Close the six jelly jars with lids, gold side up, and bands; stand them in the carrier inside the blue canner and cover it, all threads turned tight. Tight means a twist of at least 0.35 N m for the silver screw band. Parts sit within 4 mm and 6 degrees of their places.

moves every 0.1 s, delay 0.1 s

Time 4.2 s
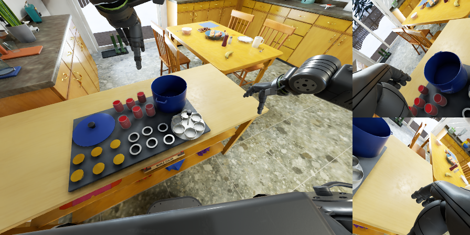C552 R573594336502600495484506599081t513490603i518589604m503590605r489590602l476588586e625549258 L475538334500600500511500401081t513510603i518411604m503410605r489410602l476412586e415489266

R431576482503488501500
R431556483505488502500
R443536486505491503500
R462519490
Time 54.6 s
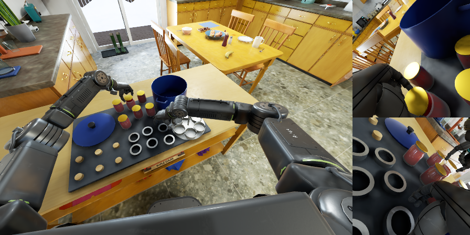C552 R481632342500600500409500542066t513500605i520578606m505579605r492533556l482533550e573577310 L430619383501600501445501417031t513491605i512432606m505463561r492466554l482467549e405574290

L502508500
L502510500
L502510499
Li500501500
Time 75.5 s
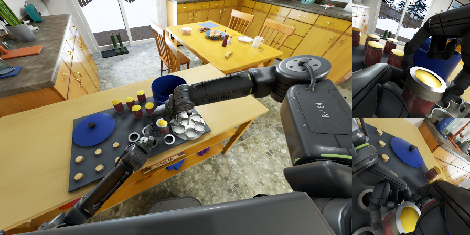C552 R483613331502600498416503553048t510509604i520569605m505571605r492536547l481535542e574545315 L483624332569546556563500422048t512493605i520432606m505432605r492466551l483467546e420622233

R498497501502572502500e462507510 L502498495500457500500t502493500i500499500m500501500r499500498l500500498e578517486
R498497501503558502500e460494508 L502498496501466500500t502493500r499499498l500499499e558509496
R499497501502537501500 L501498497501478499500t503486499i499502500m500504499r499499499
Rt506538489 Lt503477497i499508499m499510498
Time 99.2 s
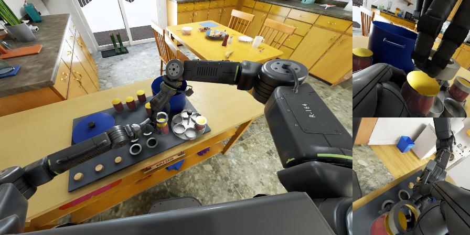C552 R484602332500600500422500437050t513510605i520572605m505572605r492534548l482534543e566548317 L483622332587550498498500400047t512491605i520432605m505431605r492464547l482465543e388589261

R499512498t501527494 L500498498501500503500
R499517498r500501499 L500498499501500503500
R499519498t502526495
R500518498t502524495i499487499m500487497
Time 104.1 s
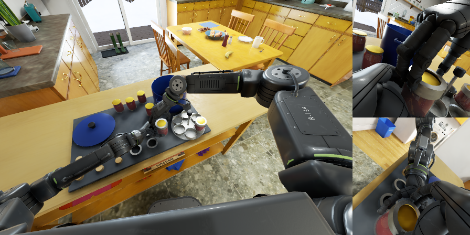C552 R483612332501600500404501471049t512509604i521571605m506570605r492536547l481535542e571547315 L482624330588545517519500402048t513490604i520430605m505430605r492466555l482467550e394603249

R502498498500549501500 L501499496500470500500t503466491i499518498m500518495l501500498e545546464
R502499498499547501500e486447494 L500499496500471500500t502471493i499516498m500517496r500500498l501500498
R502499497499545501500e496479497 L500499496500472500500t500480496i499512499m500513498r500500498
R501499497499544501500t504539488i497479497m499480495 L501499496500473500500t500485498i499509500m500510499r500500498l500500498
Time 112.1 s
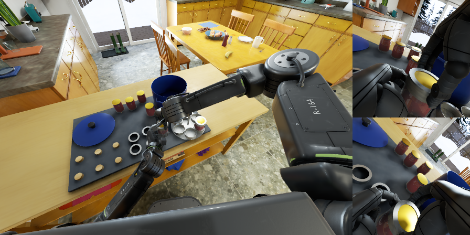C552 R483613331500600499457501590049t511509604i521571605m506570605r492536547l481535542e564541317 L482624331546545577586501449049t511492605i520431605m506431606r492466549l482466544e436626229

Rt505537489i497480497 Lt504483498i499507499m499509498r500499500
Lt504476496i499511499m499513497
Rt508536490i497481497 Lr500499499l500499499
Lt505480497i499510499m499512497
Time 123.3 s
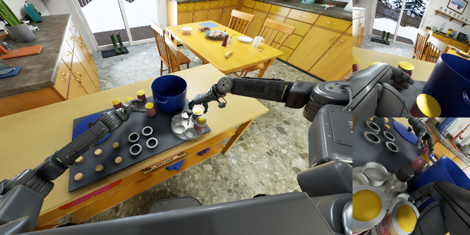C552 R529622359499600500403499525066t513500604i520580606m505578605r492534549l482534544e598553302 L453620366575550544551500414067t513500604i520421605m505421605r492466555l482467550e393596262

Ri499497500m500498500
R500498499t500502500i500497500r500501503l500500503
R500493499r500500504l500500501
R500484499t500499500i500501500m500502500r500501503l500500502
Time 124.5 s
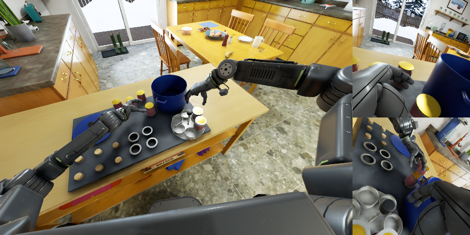C552 R519602352499600501402499520065t513501604i520578606m505578605r492534555l482533550e597542302 L453619366575550544551500414067t513500604i520421605m505421605r492466555l482467550e393596262

R443519460500496500500e469493520
R442522459500496500500e465494521
R442522459500495500500e460495522
R442522459500495500500e455495522
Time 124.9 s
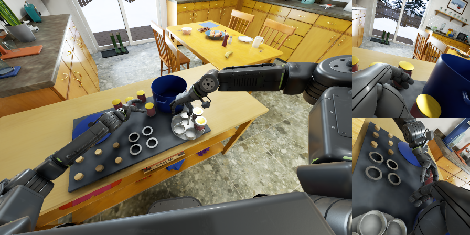C552 R501609341500600501401500516065t513501604i520578606m505578605r492534555l482533550e587540308 L453620366575550544551500414067t513500604i520421605m505421605r492466555l482467550e393596262

R442522459500495500500e450494521
R442523459499496500500
R443524459500496500500
R445526460500496500500
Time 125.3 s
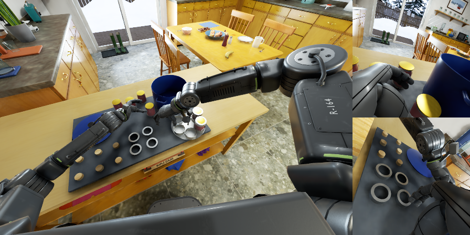C552 R483616329500600500401500512065t513501604i520578606m505578605r492534555l482533550e571538315 L453620366575550544551500414067t513500604i520421605m505421605r492466555l482467550e393596262

R453534466500496501500
R462539473
R476538482
R487531490
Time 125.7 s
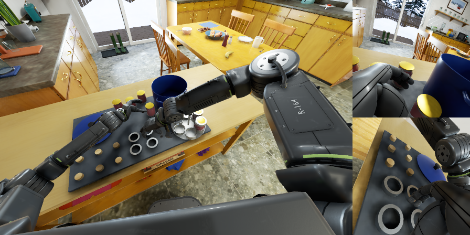C552 R470627320500600500400500508065t513501604i520578606m505578605r492534555l482533550e558545318 L453620366575550544551500414067t513500604i520421605m505421605r492466555l482467550e394596262

R496519495
R499510497
hold
hold
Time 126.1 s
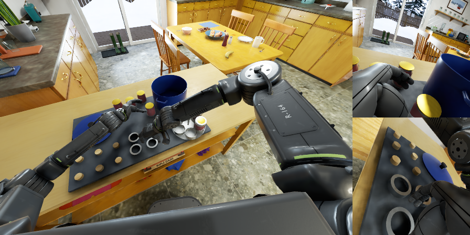C552 R469632319500600500400500508065t513501604i520578606m505578605r492534555l482533550e556550318 L453619366575550544551500414067t513500604i520421605m505421605r492466555l482467550e393596262

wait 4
R502499499
hold
R502500499
R502500499
hold
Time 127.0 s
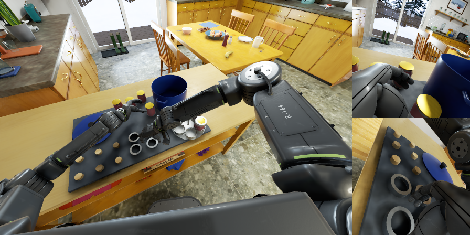C552 R469632319500600500400500508065t513501604i520578606m505578605r492534555l482533550e557550318 L453620366575550544551500414067t513500604i520421605m505421605r492466555l482467550e393596262

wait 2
R501505499 L503503500
R502511499t500504500i500499500m500497500 L506508502
R502515499t500506500i500493500m500491500 L511518505
R502515499t500506500i500490500m500495500e495508500 L516527508
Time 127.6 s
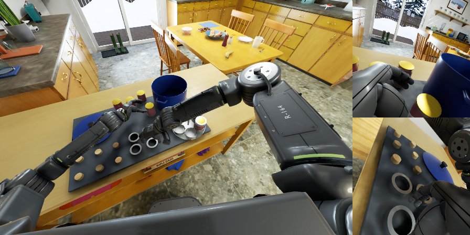C552 R469634320500600500400500508062t513502604i520578606m505577605r492534555l482533550e557552318 L454621366575550544550500414067t513500604i520421605m505421605r492466555l482467550e395597262

R501511499t500506500m500495500e496505500 L518531509
Rt500501500i500497499m500496500 L518531509t500496500i500504500m500503500
Rt500506500i500500499m500497500 L514524507t500491500i500506500m500508500
Rt501515499i500496500m500494499r500500498l500500498 L511517504t500493500i500506500m500511500
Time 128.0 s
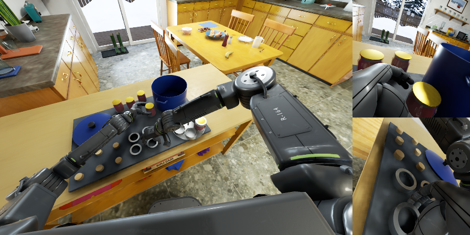C552 R469637319500600500400500508053t513505604i520570605m505571605r492534555l482533550e556554318 L459630369575550544550500414064t513499604i520423605m505422605r492466555l482467550e402603264

Rt501524497i499492500m500491498 L506510502t500495500i500506500m500505500
Rt501524497i499490500m500489498r500500497l501500498 Lt500495500i500506500m500505500
Rt501524497i499487499m500486498l501501498 Lt500494500i500503500m500502499
Rt501524496r500500498 Lt500485499i500506500m500507499r500500498l501500498
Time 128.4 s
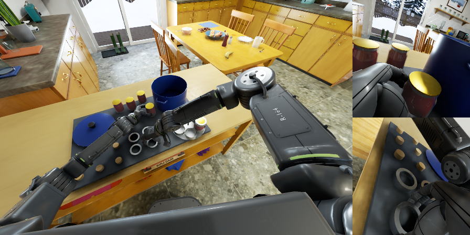C552 R469638319500600500400500508050t513509604i520570605m505571605r492534553l482533548e556554318 L461634370575550544550500414050t513493604i520430605m505430606r492466555l482467550e404604265

Rr500500498l500500498 Lt501477497i499509500m500510498
Rr500500498l500500498 Li499510500r500500497
Lt501476496i499512499m499513498l501500498
Rt501523496i499489499m500487497r499500498l500500498 Lr500500498
R501500499 Lt501477496r500500498l500500498
R501495499t501522497i499490499m500488498r500500498l500501498 Lt500479497i499510499m500511498r500500498l500500498
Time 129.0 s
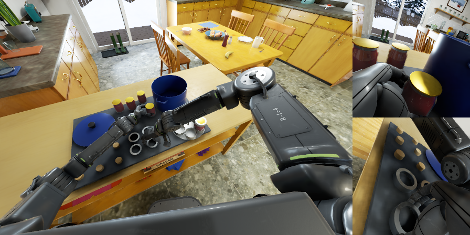C552 R469638320500600500400499508049t513508604i520570605m506571605r492534549l482534544e556554319 L461634370575550544551501414047t513491605i520431606m505431605r492466552l483467547e404604265

R502488500500499499500t501521497r500501498 Lt500481497i499509499m500510498r500500498
R505477503500494499500m499489498e501475500 Lt500482497i499508499m500508498r500500498l500500498e501500502
R508469506500489499500t501520497i499491499e509473499 Lt500484498i499507499r500500498
R511465508500484500500t501519498m500490498r500501499 Lt500485498r500499498l500499498
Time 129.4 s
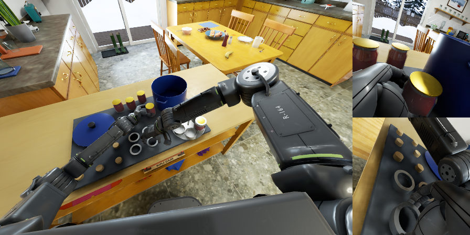C552 R471632320501600500400501504049t513508604i520570605m505571605r492535548l482535543e556548318 L461634370575550544551500414048t513491605i520431605m506431605r492467549l482467544e404604265

R512465509500480500500 L501499499m500507499
R513467510500477501500r500501499 L501494498
R514468510500475501500 L501488495t500484498r500499499l500499499
R515469510499475501500t502522497i499490499m500489498 L502481485500504500500
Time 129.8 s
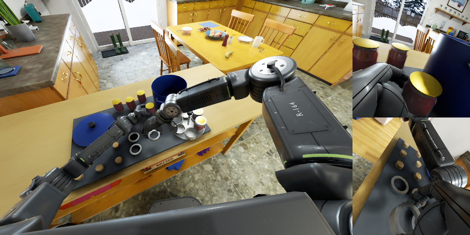C552 R474622324500600501402501482050t513508605i520569605m506571605r492536547l482535543e563548317 L461633370574550544551500414048t512491604i520431605m506430605r492465548l482466543e404604265

R515468510499475500500t502524496m500488498e510507499 L505476472500510500500
R514468510500475500500t502525496i499489499 L509478460500516500500
R514468511500475500500 L513483453500522500500t502484498m499509498r499499499
R514469511500476500500t501524496 L520487452500525500500
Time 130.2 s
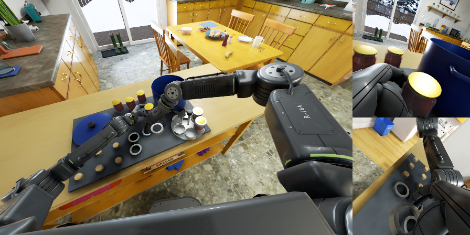C552 R479613327500600500410500457049t513508605i520569605m506571605r492536547l482535543e566550317 L463627360579550534539500408048t511491604i520431605m505430605r492465547l482465542e395598261

R515469511500477501500t501523496 L528489454500527500500
R513472510500482501500 L534491456499527499500
R511477508500488500500 L537492458499526499500
R507484505t501521497i498490499m499489498 L536493457499522500500
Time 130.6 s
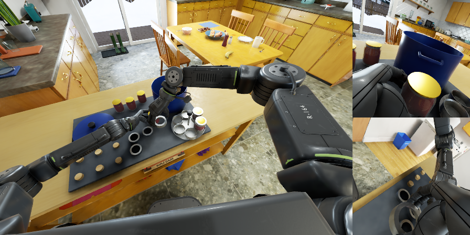C552 R483604331499600500421499439049t513508604i520569605m506571605r492536547l482535543e566549317 L473624346586550511513500401048t512491604i519431605m505431605r491464547l482465542e388588264

Rt501520497i498491499 L533494457500516500500e495486506
L526495462500510500500t503483498
Rt501519498m500490498 L520496471
L512497482
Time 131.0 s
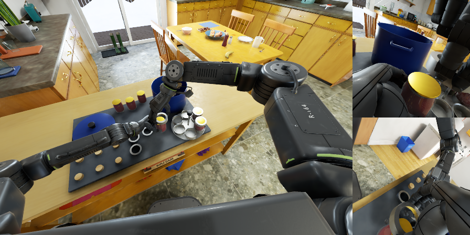C552 R483602331500600500422500438050t513508604i519570605m505571605r492536547l482535543e566548317 L481623334586550499499500400048t512491604i519431605m505431605r491464547l482465542e387586264

hold
R501500499t501520497 L503498496
Rt501523497i500490500m501489498
Rt501524496i499489499m501488497 L501499498
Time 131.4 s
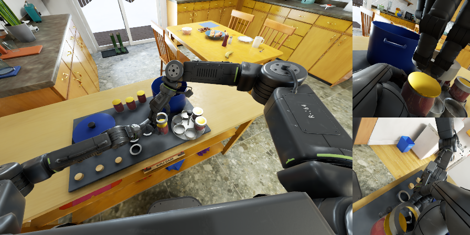C552 R483602331500600500422500438050t513508605i519570605m505570605r492536547l482535543e566548317 L483622332587550498498500400048t512491604i519431605m505431605r491464547l482465542e387586263

hold
Rt501525495m500487497
R501502499 L500499499500500501500
R501506499t501525496 L500499499499500502500
R500512498 L500499498498500503500
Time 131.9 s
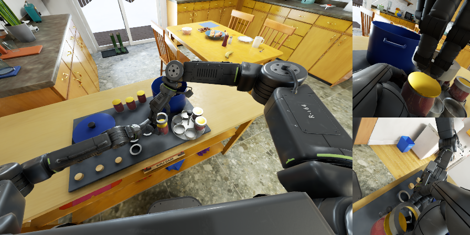C552 R483602331500600500422500438049t513508604i520569605m506570605r492536547l482535543e566549317 L483622332586550498498500400048t512491604i519431605m505431605r491464547l482465542e387586263

R500517498t501522497i499490499m500489498e497506501 L500499498498500503500
R500519498t500520497i499492499m500490498
R501517499t500518498m500491499
R501514499t500516499i500493500m500492499 L500499499500500501500
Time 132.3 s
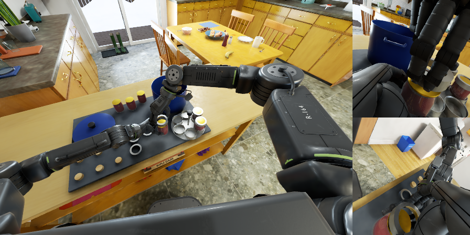C552 R483607331500600500422500438050t513508604i520570605m505570605r492536547l482535543e565551317 L482622332585553497498498400048t512491604i519431605m505431605r491464547l482465542e387585264

R501510499500503500500t501521497i499491499m500489498 L501499498500499501500
R501507498500517500500t502535492i499483498m499482496r500500501l500500501 L502499497500491501500
R500503499500534500500t504546483i498477495m499476492e519489496 L503499496500481500500
R500501499501550500500i498477495 L502499495500471500500
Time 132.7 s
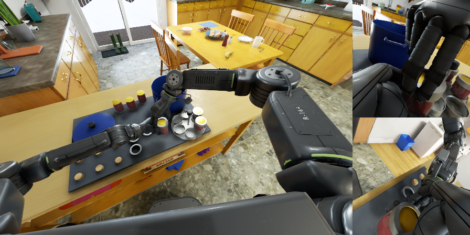C552 R483611331500600500417500444049t513509605i520569605m505571605r492536547l482535543e568551316 L483623331584553500502498400048t512491604i519431605m505431605r491464547l482465542e388589261

R500500499501559500500t505546482i498476495m500475492r500500499e516453493 L501498495500465500500
R500500499501559501500l500500499e500435492 L501497495501464500500
R500499499500554502500e484432492 L500497496501466499500t501486498i500509499
R500499498499547503500t504544484i497477495m499476492e486451493 L500497497501470499500
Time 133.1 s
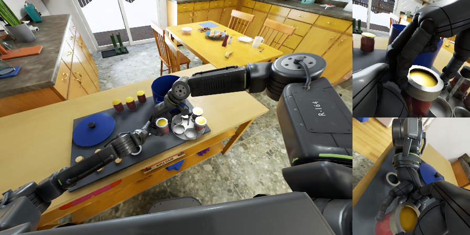C552 R483612332503600501400503500048t513509604i521569605m506570605r492536547l482535543e570535315 L483623331580554527534497406048t512490604i519430605m504430605r491464547l482465542e397606251

R500499497499543502500t503541486i497479496m498478493 L501497497501473499500
R500500497499546502500t502536490i497482497m499481495 L502498497501472500500
R500500499500558501500t502533492i497483498m499482496 L504499497501465500500t503484499m501509499
R500500502501568501500t503531493i498484498e487530510 L504500496501460500500e580539476
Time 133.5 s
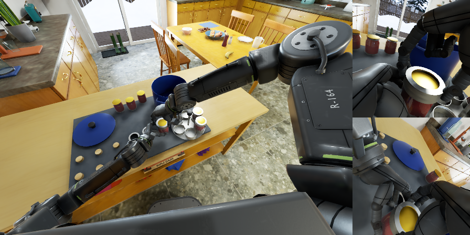C552 R483612331502600499411502545048t512509604i520569605m505571605r492536547l482535543e569531314 L483623331569553549560497420048t511492604i519432605m505431605r491464547l482465542e411617245

R499499503502570502500 L504501496501459500500t504483499i500505500m501506499e592536471
R499498502503561502500t504532492i498483498 L502502496500465500500e587526471
R499498500502541501500t504538489i498480497m500479495 L501502496500476500500t503481498i499507500m500507499
Rt505543485i498477495m499476493 Lt503481497i499508499m500509498
